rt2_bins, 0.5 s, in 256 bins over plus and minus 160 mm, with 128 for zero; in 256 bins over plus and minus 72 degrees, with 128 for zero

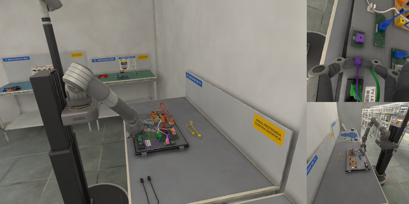R 405 -25 48, 19 51 -84, 97 4 25, 14, tips 0 -20 158, 30 125 157, 0 17 160, -30 120 161. Base. Camera 302 -1188 739, 18 92 -36, 98 -21 -6

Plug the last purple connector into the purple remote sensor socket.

0 128 128 128 128 128 128 255 128 131 126 128 117 137 128 122 126 128 117 137 128 128 128
